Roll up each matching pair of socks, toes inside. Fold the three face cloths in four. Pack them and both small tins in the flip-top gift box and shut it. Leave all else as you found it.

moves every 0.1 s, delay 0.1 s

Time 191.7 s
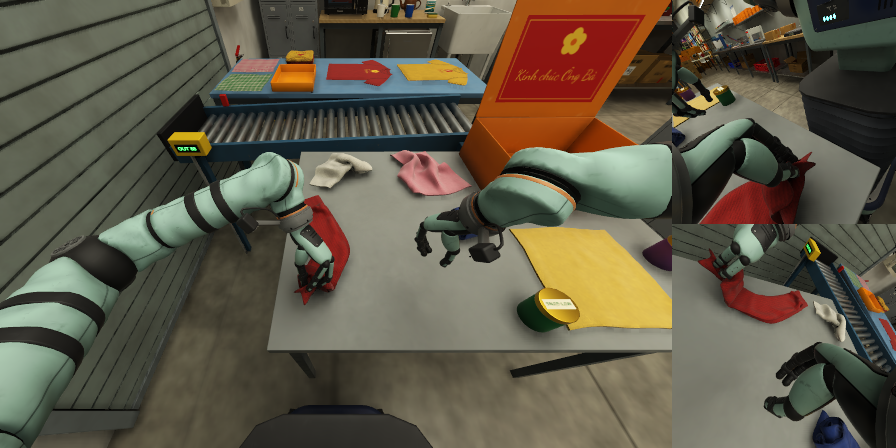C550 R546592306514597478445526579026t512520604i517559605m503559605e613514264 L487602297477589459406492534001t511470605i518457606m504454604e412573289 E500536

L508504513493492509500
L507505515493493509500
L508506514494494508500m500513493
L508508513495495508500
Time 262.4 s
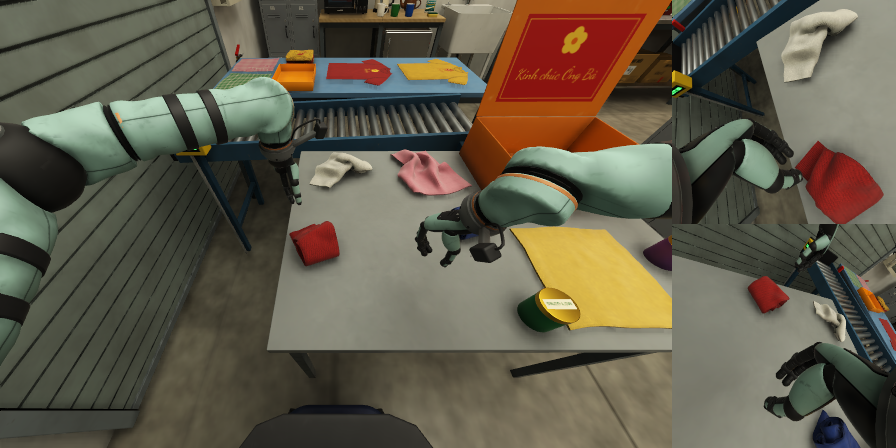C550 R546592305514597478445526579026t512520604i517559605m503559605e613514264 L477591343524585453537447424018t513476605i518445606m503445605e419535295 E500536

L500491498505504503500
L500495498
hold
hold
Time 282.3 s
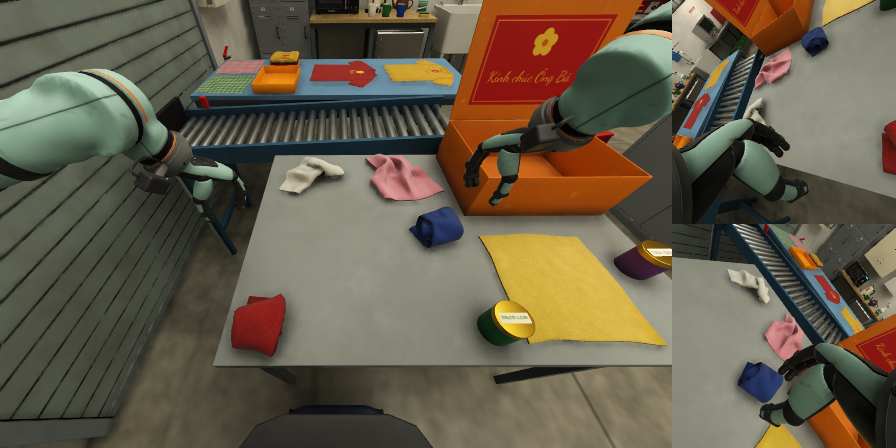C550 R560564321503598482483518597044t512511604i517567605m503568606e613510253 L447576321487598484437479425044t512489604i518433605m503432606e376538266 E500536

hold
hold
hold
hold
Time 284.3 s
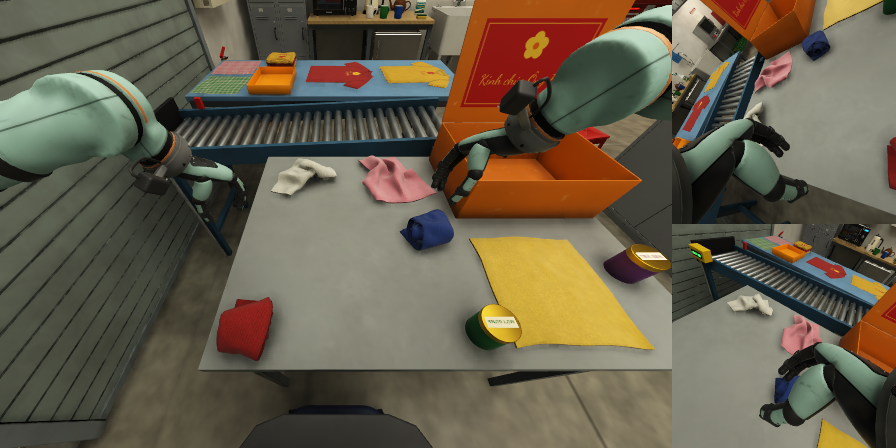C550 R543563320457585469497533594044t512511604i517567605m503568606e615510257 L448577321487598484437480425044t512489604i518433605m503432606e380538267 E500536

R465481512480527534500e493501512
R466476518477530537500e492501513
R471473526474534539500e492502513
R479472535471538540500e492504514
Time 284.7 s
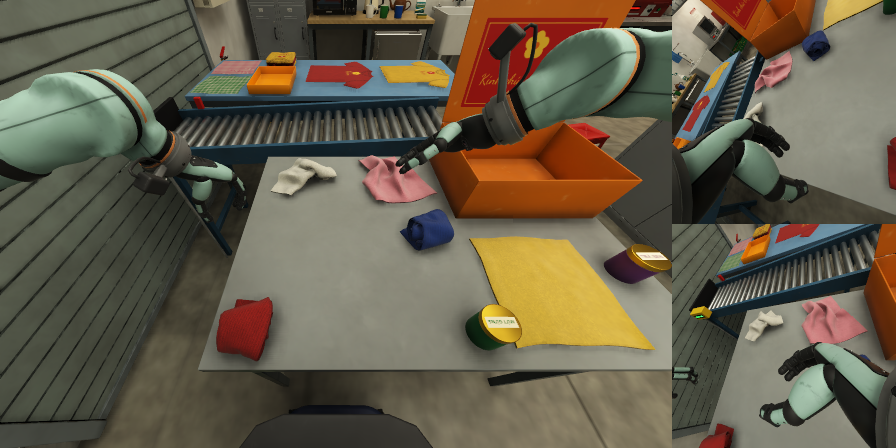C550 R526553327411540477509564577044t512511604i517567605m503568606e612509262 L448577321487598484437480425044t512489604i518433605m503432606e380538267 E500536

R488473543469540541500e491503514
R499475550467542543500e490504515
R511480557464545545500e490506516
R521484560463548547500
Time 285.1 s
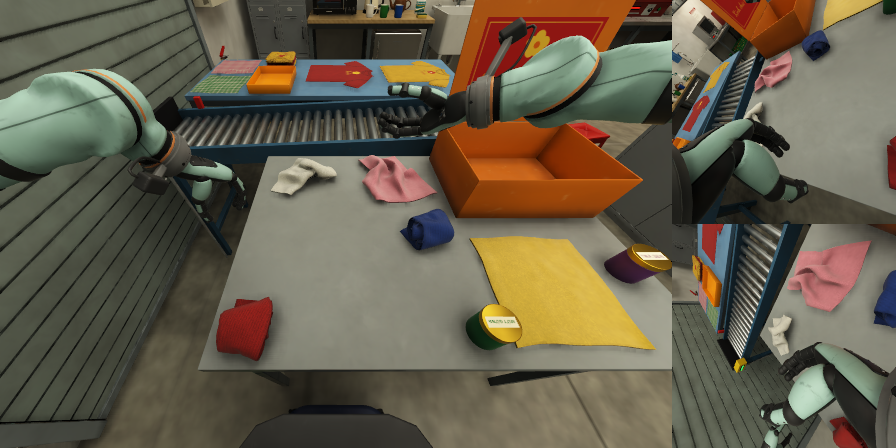C550 R522540349407481532492594534044t512511604i517567605m503568606e608510267 L448576321487598484437480425044t512489604i518433605m503432606e380538267 E500536

R531489559462551551500
R540495554462552556500
R544502546463552559500
R543511533466550560500
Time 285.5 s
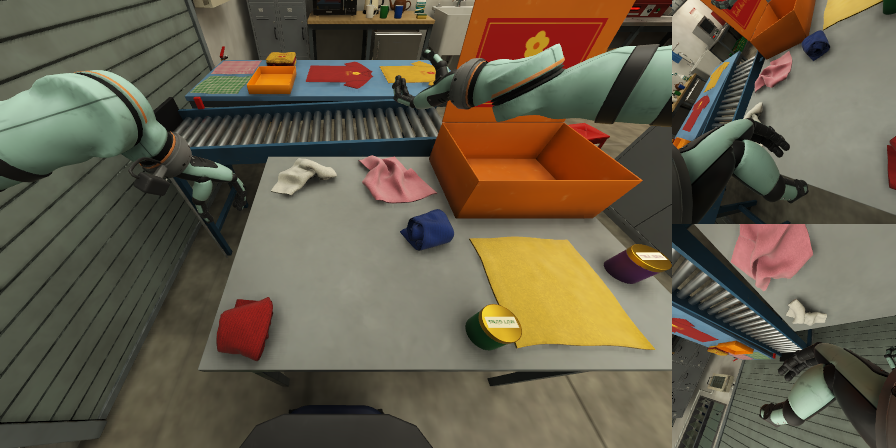C550 R539537377483473595434574509044t512511604i517567605m503568606e604514274 L448577321487598484437480425044t512489604i518433605m503432606e380538267 E500536

R539519520468548559500
R534525508471546556500
R525529498473543551500e492519513
R518531490474540546500e494520512
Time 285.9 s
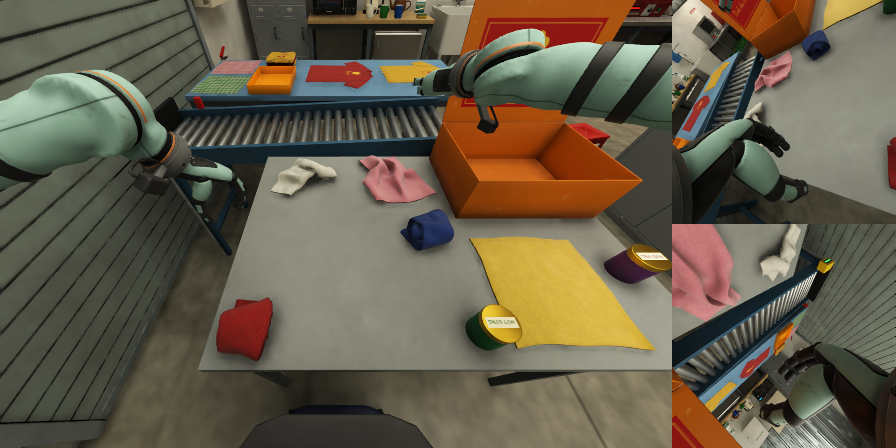C550 R557548384548535580413514547044t512511604i517567605m503568606e601521280 L448577321487598484437480425044t512489604i518433605m503432606e380538267 E500536

R512531485475538542500e495519510
R506526483478534536500e495516508
R502524481480530530500e494518510
R500518482482526525500e495513507
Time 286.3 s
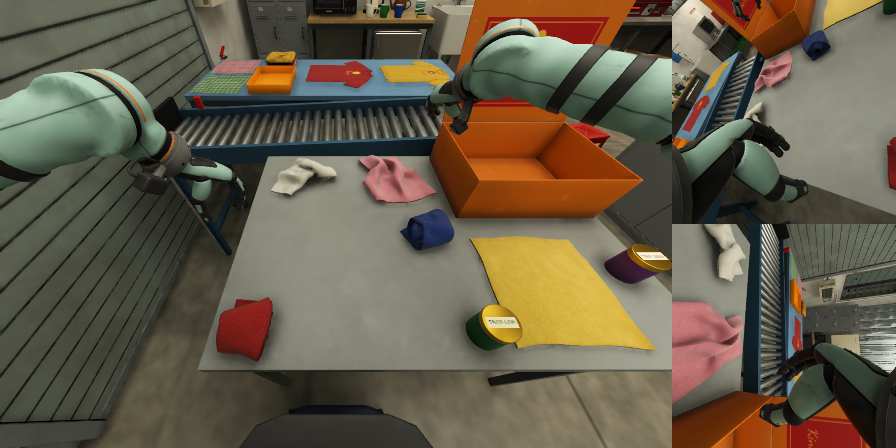C550 R562563377542586530449494586044t512511604i517567605m503568606e600528284 L448576321487598484437480425044t512489604i518433605m503432606e380538267 E500536

R498515484484521520500e495511506
R498510486487517515500e495510506
R499507488490513511500e496509505
R499504492493508507500e496506504
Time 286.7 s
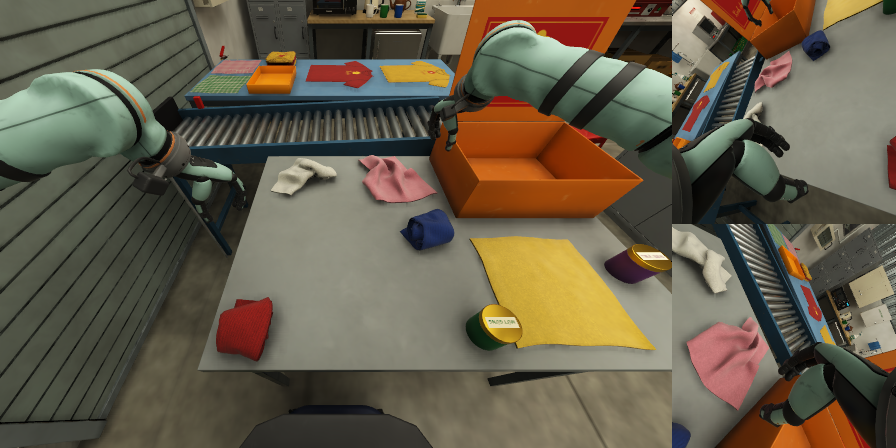C550 R560570369520598500478505597044t512511604i517567605m503568606e599533285 L448577321487598484437480425044t512489604i518433605m503432606e380538267 E500536

R499501495496504503500e496504503
hold
hold
hold
R501506502502500498500
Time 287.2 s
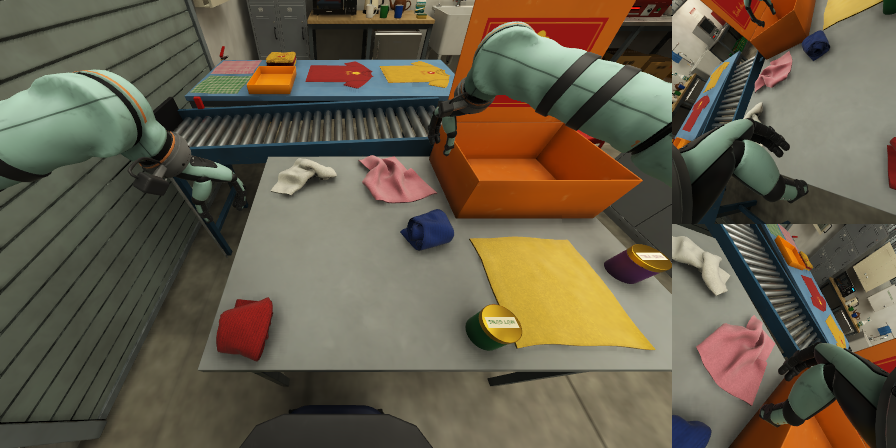C550 R560572368515599493483509598044t512511604i517567605m503568606e598535286 L448577321487598484437480425044t512489604i518433605m503432606e380538267 E500536

R501514506504499496500
R501519508505499495500
R501522509506499494500
R500524510507498493500
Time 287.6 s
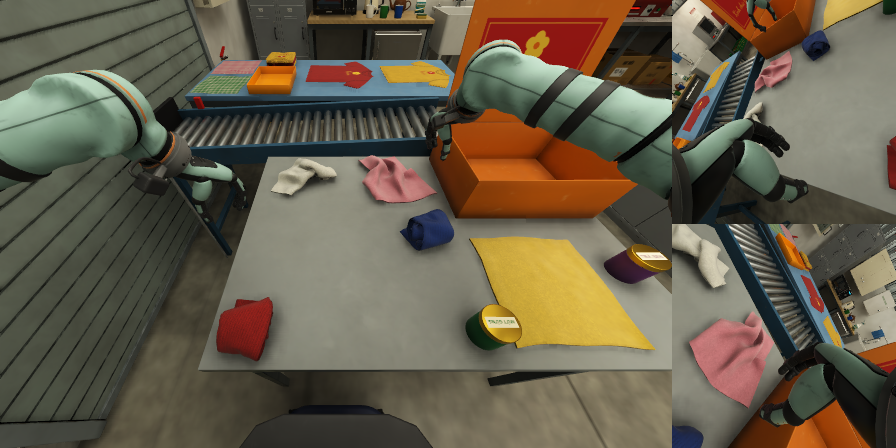C550 R560577370520598498483506598044t512511604i517567605m503568606e598537287 L448577321487598484437480425044t512489604i518433605m503432606e380538267 E500536

R501526511507498493500
R502527511506499494500
R502526510506499495500
R502525509505499496500
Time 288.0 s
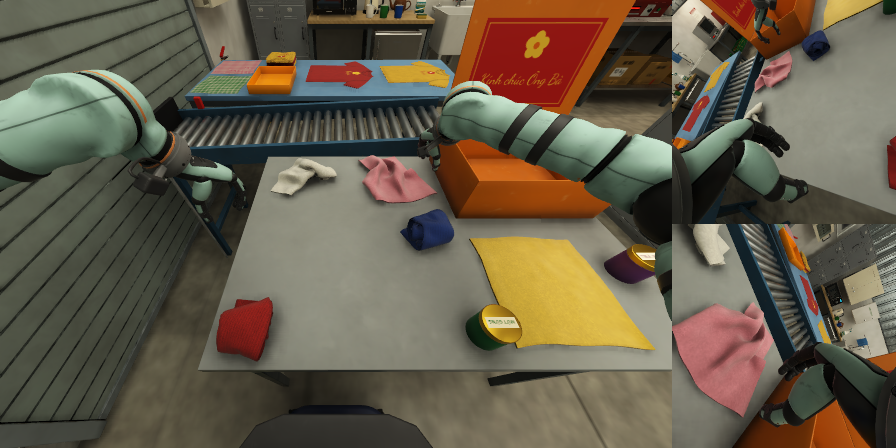C550 R561588375529595507481499598044t512511604i517567605m503568606e596544289 L448577321487598484437480425044t512489604i518433605m503432606e380538267 E500536

R503523507503499497500
R503521505
R505520505
R507520504
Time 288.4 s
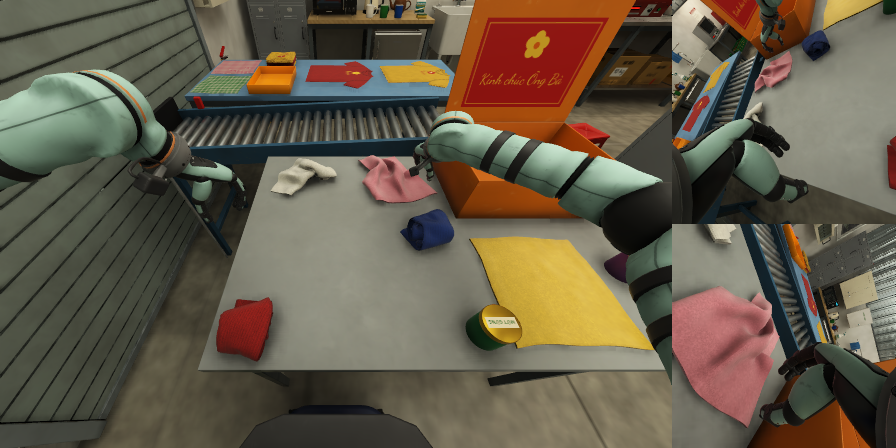C550 R562600380534593512479495598044t512511604i517567605m503568606e593550290 L448577321487598484437480425044t512489604i518433605m503432606e380538267 E500536

R508520503e495510502
R508518503
R507516503
R506513502
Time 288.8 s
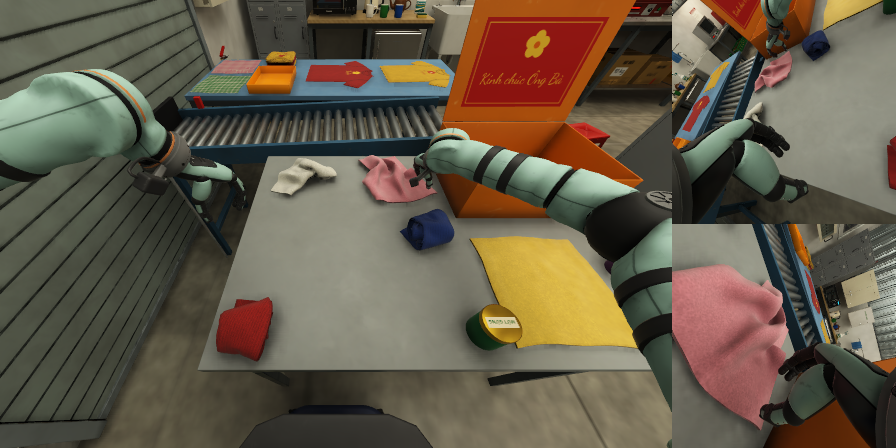C550 R565609382534593512479495598044t512511604i517567605m503568606e592554291 L448576321487598484437480425044t512489604i518433605m503432606e380538267 E500536

R505509501
R503504500
hold
R500498498
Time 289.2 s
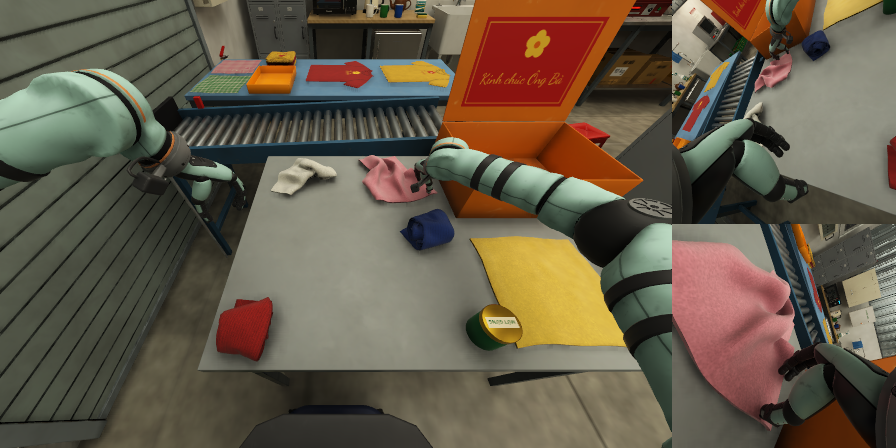C550 R567614383534593512479495598044t512511604i517567605m503568606e591557291 L448576321487598484437480425044t512489604i518433605m503432606e380537267 E500536

hold
hold
R499500498500499502500
R499502498499497505500
R499503498499496506500
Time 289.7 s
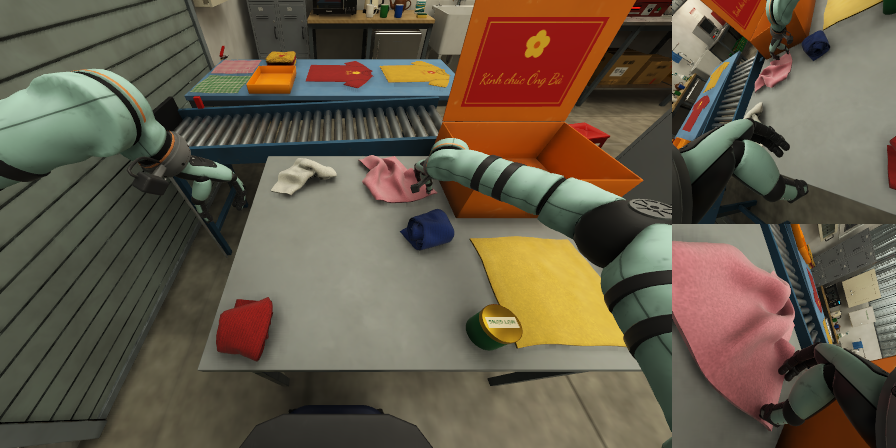C550 R567615383533594512479495598044t512511604i517567605m503568606e591557291 L448576321487598484437480425044t512489604i518433605m503432606e380538267 E500536

R499502498499496505500
hold
R500501499t502500500
R500501499500500501500
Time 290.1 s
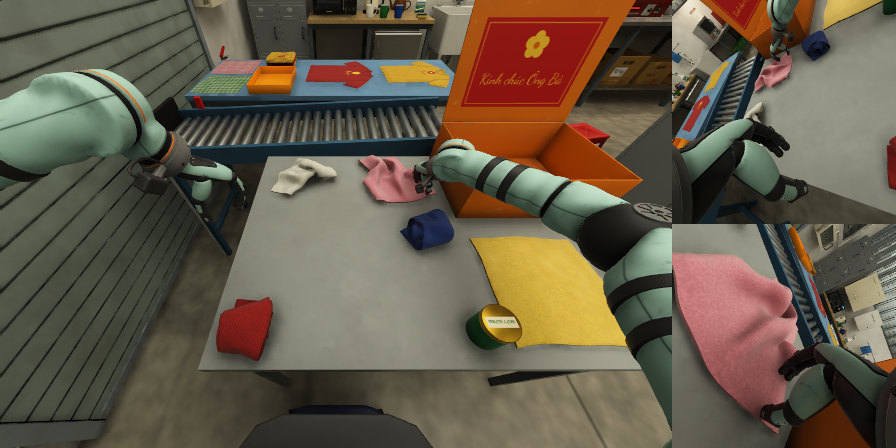C550 R566616383526596512474495596044t511511604i517567605m503568606e593558290 L448576321487598484437480425044t512489604i518433605m503432606e380538267 E500536

Ri501501500
Rt502503501i501497500m500497500
Rt501505501i500495500m500495500
Rm500495500
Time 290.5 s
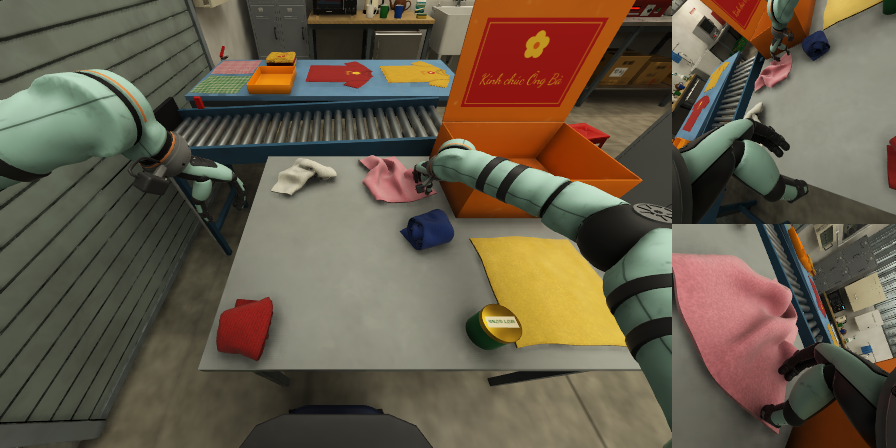C550 R566616384525596512474495596044t511511604i518567605m503568606e593558290 L448577321487598484437480425044t512489604i518433605m503432606e380538267 E500536

Rt501505500i500495500m500495500
Rt502505500i500495500m500494500
Rt502505500i500495500m500494500
R500500499t502506500i500495500m500494500
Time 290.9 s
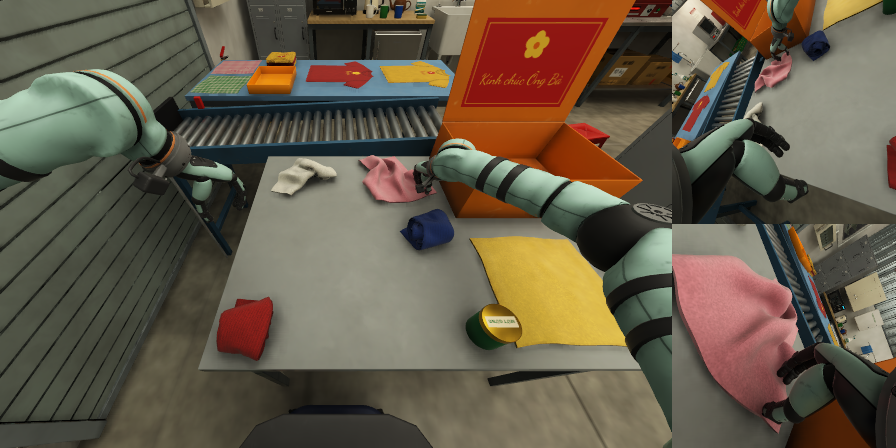C550 R566616384525596512474495596034t511515605i518561605m503560606e593558290 L448577321487598484437480425044t512489604i518433605m503432606e380538267 E500536

Rt502506500i500495500m500494500
Rt502506500i500495500m500494500
R500501498t501506500i500495500m500494500
Rt501506500i500494500m500494500
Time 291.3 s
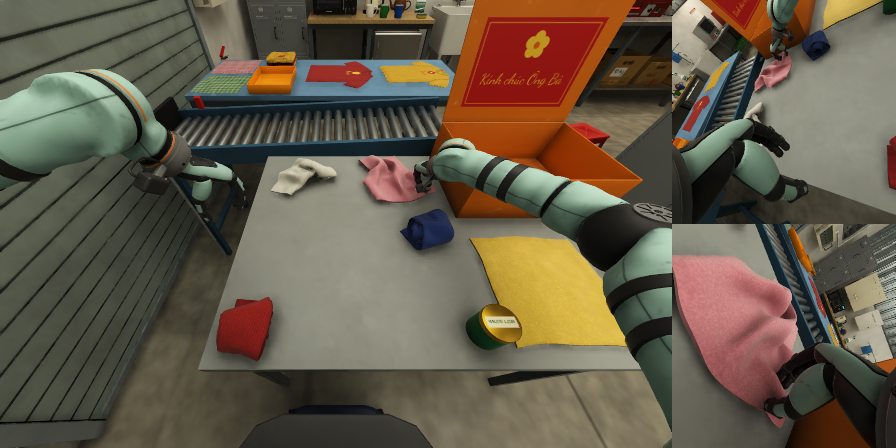C550 R566616384525596512474495596022t512520605i517556605m503553606e593558290 L448577321487598484437480425044t512489604i518433605m503432606e380538267 E500536

Rt501506500i500494500m500494500
Rt501506500i500494500m500494500
Rt501507500i500494500m500494500
Rt501507499i500493499m500493499
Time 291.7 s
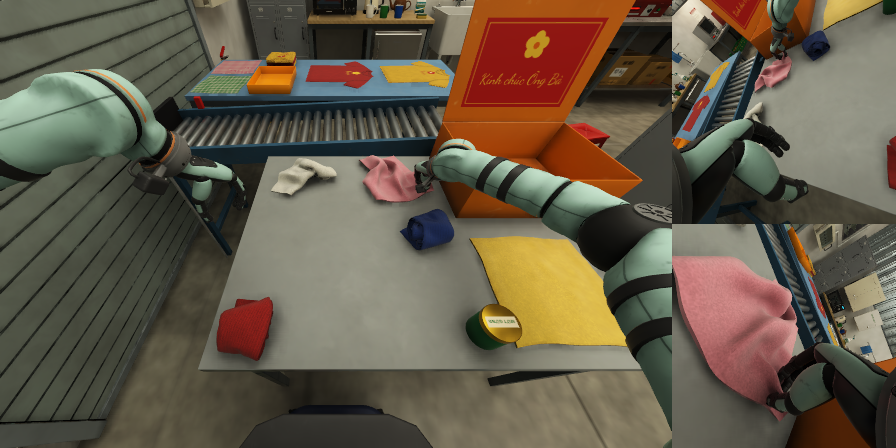C550 R566616383525596512474494596010t512526605i517550606m503546606e593558290 L448577321487598484437480425044t512489604i518433605m503432606e380538267 E500536

Rt501504499i500492499m500493499
R501501499t503520494i500487496m501492496
Rt505534484i499478489m501488492
R500501498t508543474i498473483m501484489
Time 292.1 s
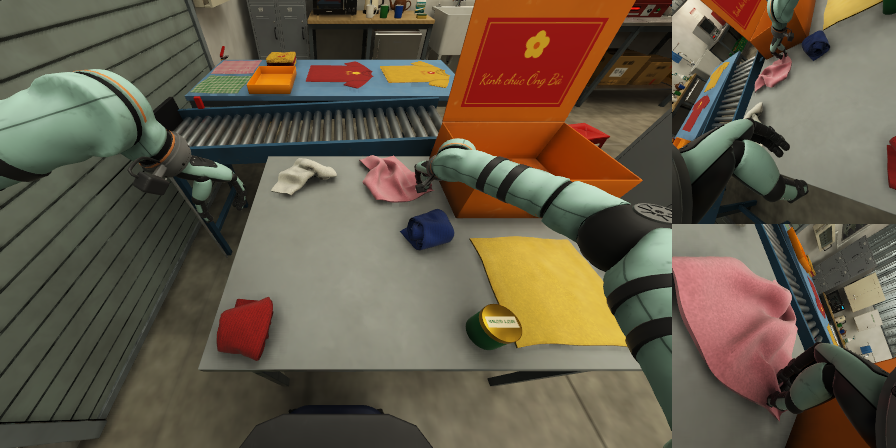C550 R566615384525596513474494596004t511527605i518545606m503542607e593558290 L448577321487598484437480425044t512489604i518433605m503432606e380538267 E500536

Rt508541475
Ri498476485
hold
hold
R500501498
hold
hold
R500501499
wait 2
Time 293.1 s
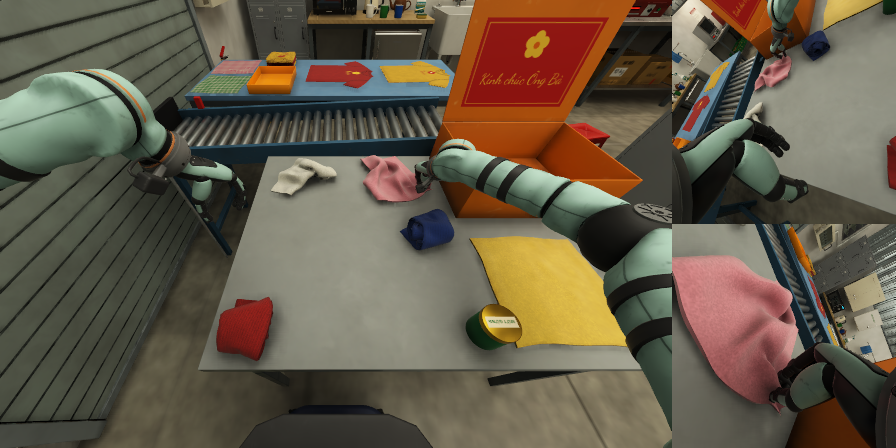C550 R566616383525596513474494596000t511530604i518542605m504544607e593559290 L448576321487598484437480425044t512489604i518433605m503432606e380538267 E500536

hold
hold
hold
R500502498
hold
R500501499
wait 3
R498493499
R496486499500501501500
